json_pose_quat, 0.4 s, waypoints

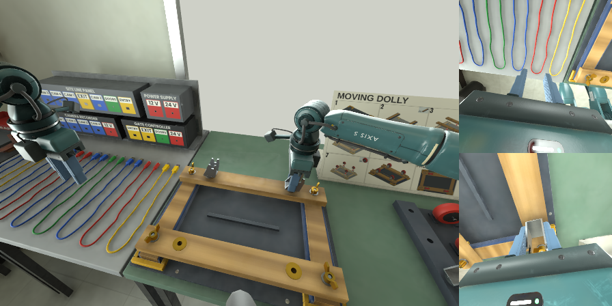R 516 -157 72, 0 2 -100, 98 -18 0, 33. L 419 381 164, 0 0 -100, -25 -97 -1, 34. Base. Camera 117 4 468, 80 4 -60, 5 -100 0
{"right": {"position": [0.516, -0.157, 0.072], "rotation": [0.006, -0.768, -0.640, -0.008], "gripper": 0.033}, "left": {"position": [0.419, 0.381, 0.164], "rotation": [0.003, -0.992, 0.128, -0.001], "gripper": 0.034}, "base": [0.000, 0.000, 0.000]}

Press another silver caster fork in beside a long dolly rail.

{"right": {"position": [0.516, -0.157, 0.079], "rotation": [0.005, -0.768, -0.640, -0.007], "gripper": 0.000}, "left": {"position": [0.419, 0.381, 0.165]}}
